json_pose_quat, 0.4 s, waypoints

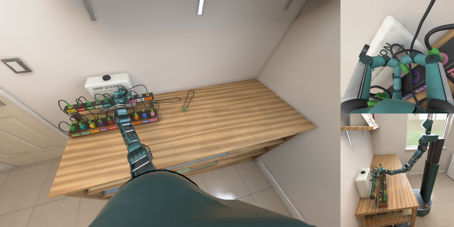R 787 163 200, 98 -1 -20, -20 -15 -97, 5, tips 0 -6 134, 15 8 137, -9 5 136. Base. Camera 103 -17 709, 62 -15 -77, -24 -97 0
{"arm": {"position": [0.787, 0.163, 0.200], "rotation": [0.408, -0.586, 0.508, -0.482], "gripper": 0.005, "thumb": [0.000, -0.006, 0.134], "index": [0.015, 0.008, 0.137], "middle": [-0.009, 0.005, 0.136]}, "base": [0.000, 0.000, 0.000]}

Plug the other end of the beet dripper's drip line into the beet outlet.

{"arm": {"position": [0.773, 0.161, 0.188], "rotation": [0.409, -0.588, 0.508, -0.478], "gripper": 0.000, "thumb": [0.000, 0.002, 0.128], "index": [-0.004, -0.003, 0.122], "middle": [0.009, -0.005, 0.121]}, "base": [0.000, 0.000, -0.001]}
